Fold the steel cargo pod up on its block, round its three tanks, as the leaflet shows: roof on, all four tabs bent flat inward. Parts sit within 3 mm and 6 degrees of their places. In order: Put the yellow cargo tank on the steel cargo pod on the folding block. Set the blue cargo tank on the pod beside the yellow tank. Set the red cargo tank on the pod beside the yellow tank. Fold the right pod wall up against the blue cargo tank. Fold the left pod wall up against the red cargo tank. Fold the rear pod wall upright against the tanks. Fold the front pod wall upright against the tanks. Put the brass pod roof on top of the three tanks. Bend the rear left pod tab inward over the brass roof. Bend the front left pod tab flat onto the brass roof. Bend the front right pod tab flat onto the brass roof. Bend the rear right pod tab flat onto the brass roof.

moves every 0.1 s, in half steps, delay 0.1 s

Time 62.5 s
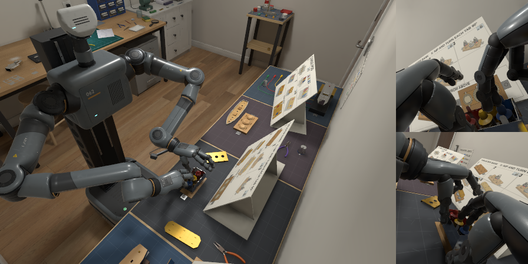C544 R489697381528587542587459527060t517509624i527585625m506585624r487540566e368653345 L509692392555575463426564520096t517514621i529394623m506393625r487460566e500649494

R487456480495514509500e484442489 L488450526506506502500i500504501m500505500
R479468467492526512500m500501500 L504444535509514505500t500499500m500499500
R473480459492532514500 L525454543515522506500t499497501i500501500m500501500e509436582
R471488458491532516500e479472500 L536470546519528508500e500432598
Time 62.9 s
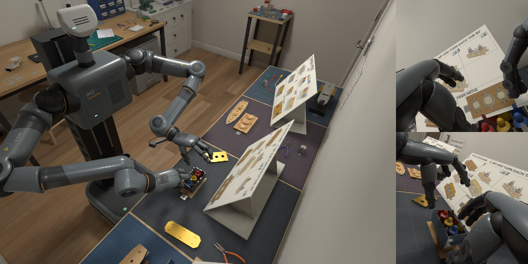C544 R486690375527590534593466517059t517509624i527585625m506584625r487540566e364642343 L508682398551577463427562528096t517510623i529398625m506397625r487460566e502644502

R474490455491534516500m500501500e468476501 L542478548520530510500e490438604
R474490455491534516500 L542480548520530510500m500501500e481444601
R472490454491534516500 L540480549520530510500e473442592
R472492454491534516500 L540480547520530510500
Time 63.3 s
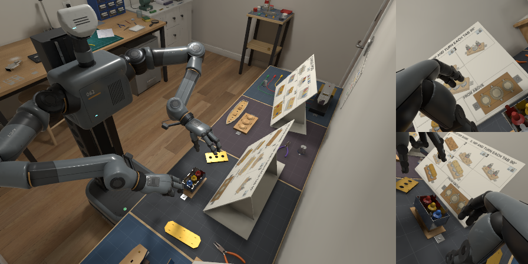C544 R479688364521596520598480492060t517509624i527585625m506585625r487540566e356635343 L518677410536587466433549555092t516508623i529399625m506398625r487460566e499627527

R472492454491534516500 L539484545520530510500
R474492455491532518500 L538490542520530510500
R474492453491532518500 L536496540519530512500
R474490453491532516500 L534502535519530512500
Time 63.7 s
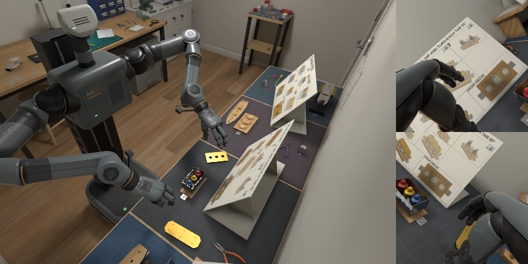C544 R473686355514598511595490472060t517509624i527585625m506585625r487540566e353633344 L525675419524593473443536574092t516508624i529399625m506398625r487460566e493620537

R474490453491534516500 L531510530520530510500
R476492455491532516500 L528520525521530508500
R479496465492526514500 L523534519521530508500
R485496475493518510500 L521546513520528510500
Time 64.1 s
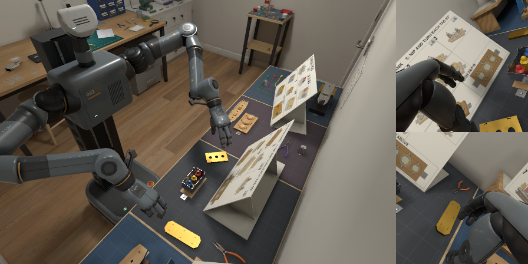C544 R467685345504600502587498450060t517509624i527585625m506585625r487540566e353631344 L531678425512598483459521589092t516508624i529399625m506398625r487460566e491613539

R494498486496510505500 L517556507520528510500e518482451
L513558504521528508500e522494448
L508548502517524507500e519504458
L504536501513518506500
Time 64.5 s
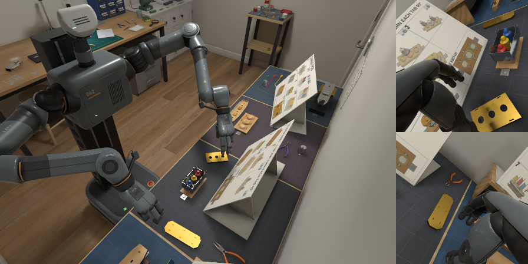C544 R466684342500600500583500445060t517509624i527585625m506585625r487540566e354631344 L534690427503600495478505597092t516508624i529399625m506398625r487460566e494610530

L501518502
L501506502502502501500
hold
hold
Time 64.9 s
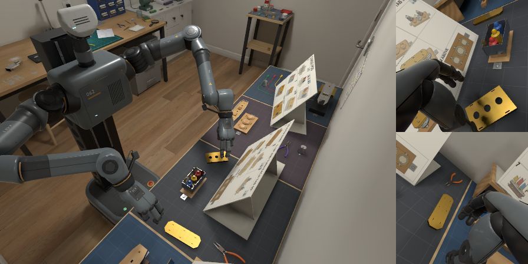C544 R466684342500600500583500445060t517509624i527585625m506585625r487540566e354631344 L535693427501600499483501599092t516508624i529399625m506398625r487460566e496612526

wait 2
L488524499t500496500i499505500m500505500
L478550496
L478564496499502502500t500496500i500505500m500505500
L486562498t500496500i500505500m500505500
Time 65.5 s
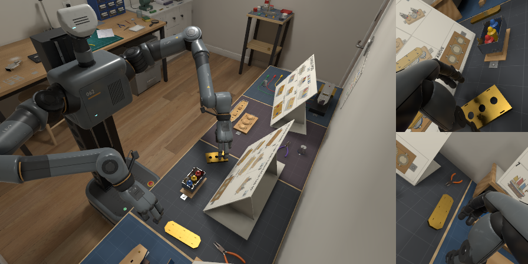C544 R466684342500600500583500445060t517509624i527585625m506585625r487540566e354631344 L532699427501600499483501599085t517504624i528403625m506402625r487460566e497613525

L492552500t500496500i500505500m500505500e507510483
L496536501t500496500i500505500m500505500e505504485
L498518499t500496500i500505500m500505500e502504492
Lt500496500i500505500m500505500e502506501
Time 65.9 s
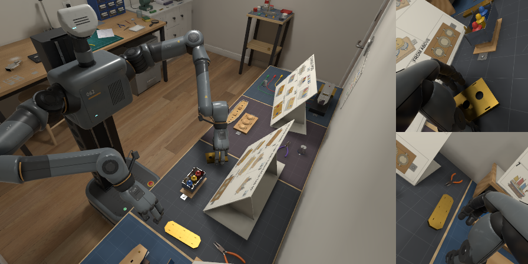C544 R466684342500600500583500445060t517509624i527585625m506585625r487540566e354631344 L530710426500600499484501599075t517499624i528409625m506408625r487460566e498616521

Lt500496500i500505500m500505500
Lt500496500i500505500m500505500
Lt500496500i500505500m500505500
Lt500496500i500505500m500505500
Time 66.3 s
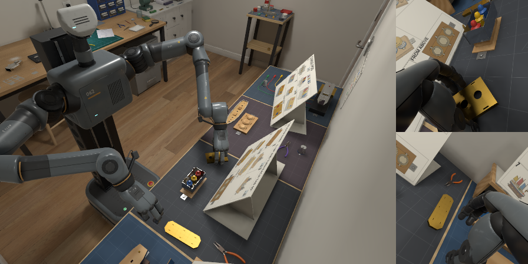C544 R466684342500600500583500445060t517509624i527585625m506585625r487540566e354631344 L530710426500600499484501599064t517495624i527416625m506414624r487460566e499617521

Lt500496500i500505500m500505500
Lt500496500i500505500m500505500
Lt500496500i500505500m500505500
Lt500501500i500499500m500505500
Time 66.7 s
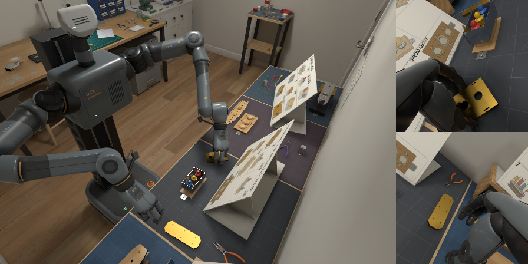C544 R466684342500600500583500445060t517509624i527585625m506585625r487540566e354631344 L530710426500600499484501599057t517493624i527420625m506419625r487460566e499617521

Lt500499500i500501500m500501500
Lt500490500i500504500m500503500r500500499
Lt501481499i499509499m500506498r500500497
Lt501476498i499510499m500509498
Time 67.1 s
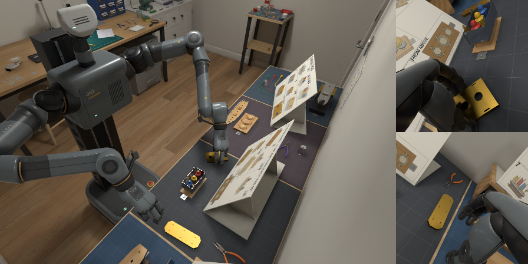C544 R466684342500600500583500445060t517509624i527585625m506585625r487540566e354631344 L530710426500600499484501599054t517493624i526422625m506422625r487459566e499617521

Lr500500497
Lt502477497i499512498m500511497r500500497
R500500500
Lm500510498r500500497
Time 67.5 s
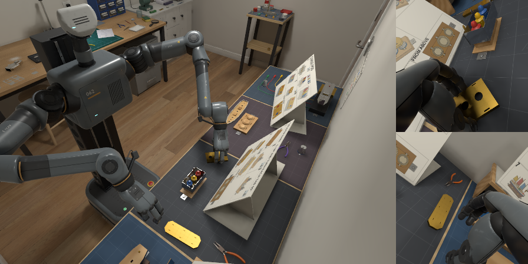C544 R466684342500600500583500445060t517509624i527585625m506585625r487540566e354631344 L530710426500600499484501599050t516490624i526423625m506424624r487459562e499616522

Lt501485498i500505499m500505499r500500497
Lt501488499i500504500
L501510502
R501500498 L500502500t501486498i500505499m500506499r500499499
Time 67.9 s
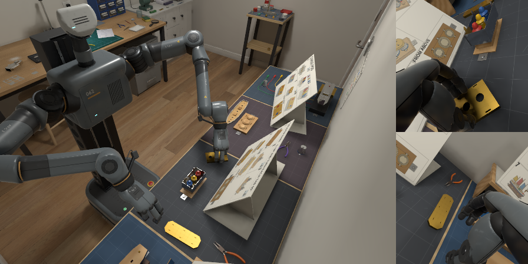C544 R466684342500600500583500445060t517509624i527585625m506585625r487540566e354631344 L530709426500600499484501599040t516484623i526429624m506426624r487459559e498616522

L500494500t502485498m500507499r500499499
R502500501 L502478501
L502460501m500507498r500499499
L500444500
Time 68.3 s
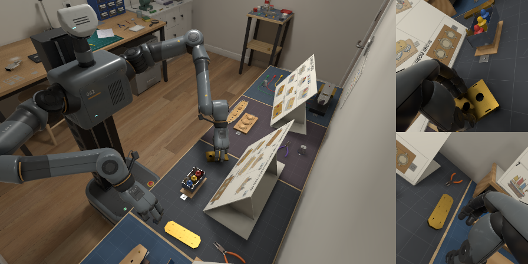C544 R466684342500600500583500445060t517509624i527585625m506585625r487540566e354631344 L530706426500600499484501599040t516483623i526428624m506425624r487458558e498616523

L497434497501498498500
L489436488500490500500e488468507
L483444478500480500500
L478460469502470501500
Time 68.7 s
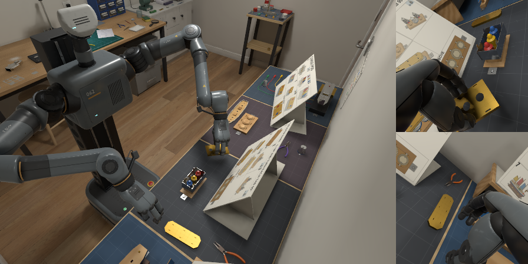C544 R466684342500600500583500445060t517509624i527585625m506585625r487540566e354631344 L529693425500600499479501598040t517483624i526428624m506425624r487458557e496611526

L473478465502466501500
L469488462500466500500
L471492462500464500500
L471494462500464500500
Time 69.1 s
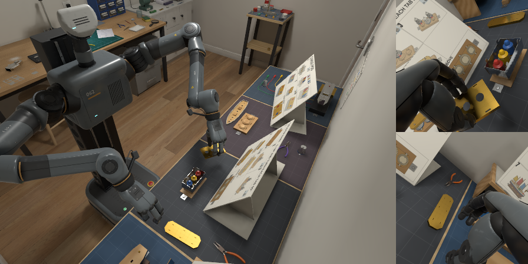C544 R466684342500600500583500445060t517509624i527585625m506585625r487540566e354631344 L523688417501600500456500590040t517483624i526428624m506425624r487458557e496607523

L472492461500464500500
L472492461500464500500
L471492462498464499500e506496452
L471494464498464499500e504496449
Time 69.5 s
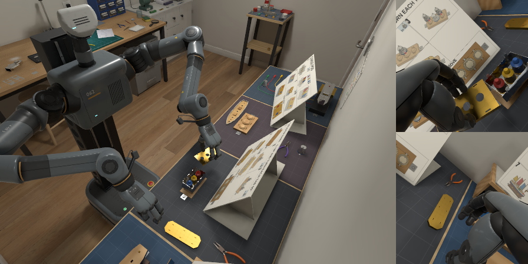C544 R466684342500600500583500445060t517509624i527585625m506585625r487540566e354631344 L517686409501600500433500574040t517483624i526428624m506425624r487458557e498609515

L473492465500466500500e502494444
L477494470500474500500
L483496478500482500500
L492498491500490500500
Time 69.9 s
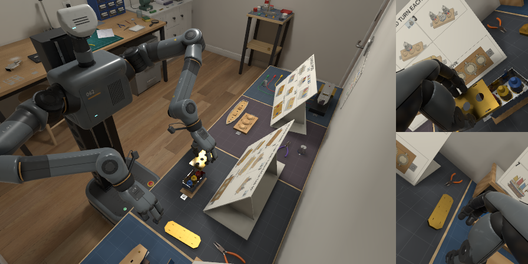C544 R466684342500600500583500445060t517509624i527585625m506585625r487540566e354631344 L512685402501600500418501558040t517483624i526428624m506425624r487458557e498607504

L499498498
hold
hold
L492504485
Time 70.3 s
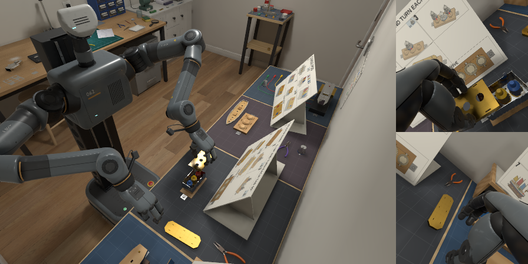C544 R466684342500600500583500445060t517509624i527585625m506585625r487540566e354631344 L512685401501600500417501555040t517483624i526428624m506425624r487458557e498607502

L484506468
L480508461
L479510458501500502500
L479510458499502502500e494502457
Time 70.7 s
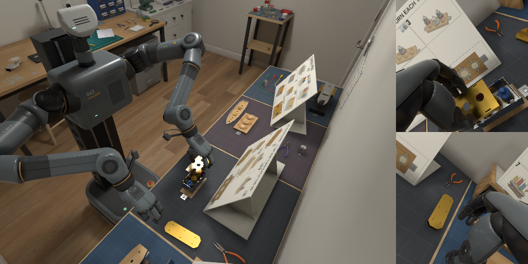C544 R466684342500600500583500445060t517509624i527585625m506585625r487540566e354631344 L508686394501600500417501555040t517483624i526428624m506425624r487458557e498609496

L482508461
L487510473
L491516487
L497518495
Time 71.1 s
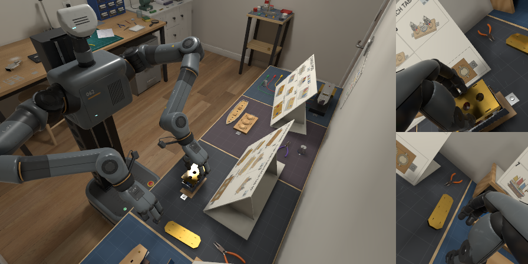C544 R466684342500600500583500445060t517509624i527585625m506585625r487540566e354631344 L505689387500600500417500556040t517483624i526428624m506425624r487458557e497610488

L500518500
L502514501
L502508499
L500504500
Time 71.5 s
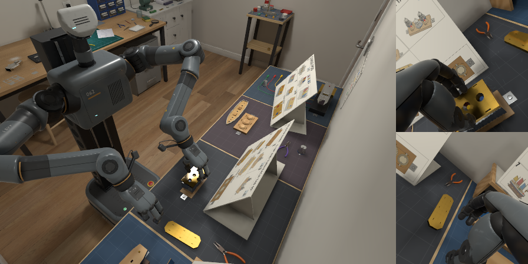C544 R466684342500600500583500445060t517509624i527585625m506585625r487540566e354631344 L505692387500600499417500556040t517483624i526428624m506425624r487458557e497612486

hold
L497500503
L497500503
hold
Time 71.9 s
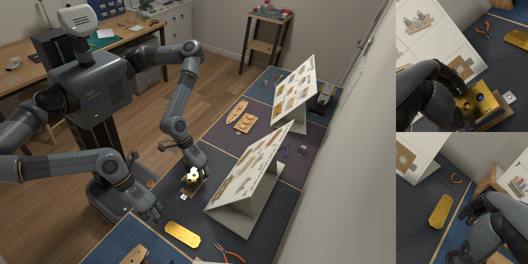C544 R466684342500600500583500445060t517509624i527585625m506585625r487540566e354631344 L505693387500600499417500556040t517483624i526428624m506425624r487458557e497612486

L502502499
hold
L502500499
R500500500 L500500500
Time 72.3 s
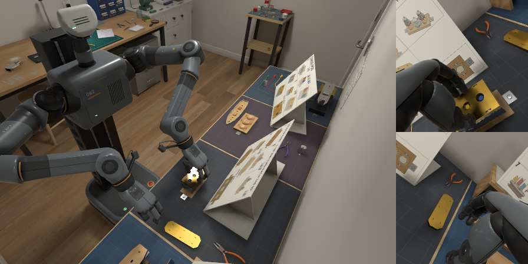C544 R466684342500600500583500445060t517509624i527585625m506585625r487540566e354631344 L505693387500600499417500556040t517483624i526428624m506425624r487458557e498613486

hold
L497502503
L495502503
L498502501
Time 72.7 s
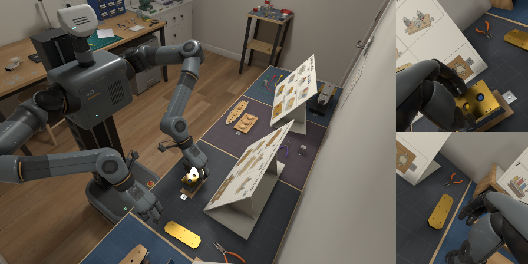C544 R466684342500600500583500445060t517509624i527585625m506585625r487540566e354631344 L505693387500600499417500556040t517483624i526428624m506425624r487458557e498613486

L501500498
L503500497
L505500497
L502500501
